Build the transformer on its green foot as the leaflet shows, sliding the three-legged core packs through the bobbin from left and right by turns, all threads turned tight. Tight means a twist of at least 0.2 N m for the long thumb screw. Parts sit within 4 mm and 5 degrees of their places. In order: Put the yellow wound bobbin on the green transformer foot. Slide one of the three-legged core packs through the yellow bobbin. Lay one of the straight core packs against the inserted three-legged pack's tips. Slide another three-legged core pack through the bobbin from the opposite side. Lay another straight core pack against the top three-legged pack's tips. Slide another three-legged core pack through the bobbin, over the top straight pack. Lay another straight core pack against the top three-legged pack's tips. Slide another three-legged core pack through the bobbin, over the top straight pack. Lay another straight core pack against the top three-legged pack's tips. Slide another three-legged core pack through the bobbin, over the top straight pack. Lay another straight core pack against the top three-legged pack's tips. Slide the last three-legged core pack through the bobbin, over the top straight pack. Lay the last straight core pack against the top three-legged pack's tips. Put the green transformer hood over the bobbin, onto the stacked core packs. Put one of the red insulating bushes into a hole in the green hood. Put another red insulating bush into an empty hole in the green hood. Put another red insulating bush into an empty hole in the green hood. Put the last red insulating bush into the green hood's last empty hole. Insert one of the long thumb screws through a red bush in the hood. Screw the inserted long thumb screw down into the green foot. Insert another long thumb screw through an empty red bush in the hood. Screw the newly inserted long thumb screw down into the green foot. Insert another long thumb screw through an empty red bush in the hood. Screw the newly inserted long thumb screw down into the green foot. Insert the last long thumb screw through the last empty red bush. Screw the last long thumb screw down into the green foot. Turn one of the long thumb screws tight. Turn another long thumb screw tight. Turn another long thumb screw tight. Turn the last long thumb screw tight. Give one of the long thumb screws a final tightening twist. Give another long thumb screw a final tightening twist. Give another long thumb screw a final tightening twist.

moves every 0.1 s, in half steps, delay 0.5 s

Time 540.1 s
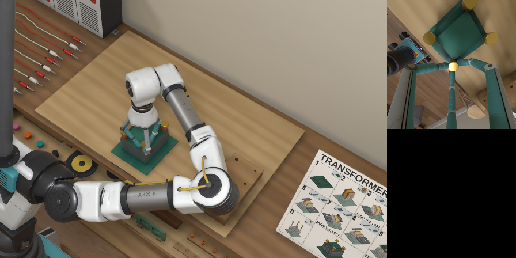C554 R483858494501600501597499474017t500488695i520510699m492506695e527791418

hold
hold
Rt501522491i451480475
hold
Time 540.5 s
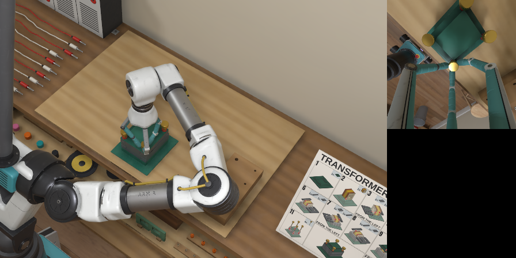C554 R483858494500600500594500466017t500488695i520509699m492507695e527790418

R495496504500502500500
R495496504500510500500i451481475m532479481
R493496504501516502500
R493496504501522502500e504512494
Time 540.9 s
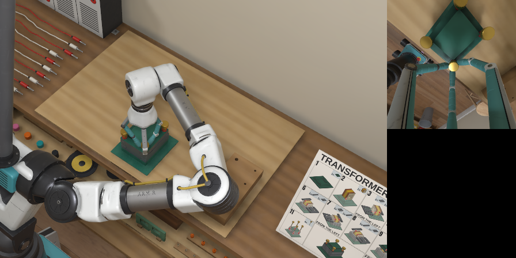C554 R483858494501600500592499461017t500488695i520509699m492507695e526790418

R493496504501522502500e504512494
R493496504500518500500t501521492e503508497
Rt501521492i450481475m532478481e503506495
R495496504
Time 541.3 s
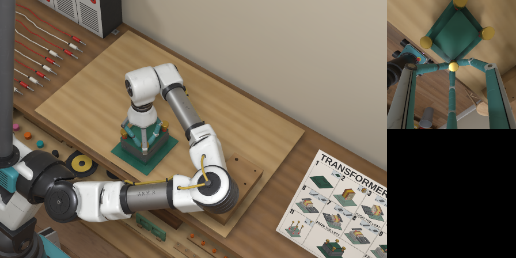C554 R483858494501600500591499459017t500488695i519510699m492507695e526790418

Rt501521492i450482474m532478480
hold
hold
R495496504501508502500
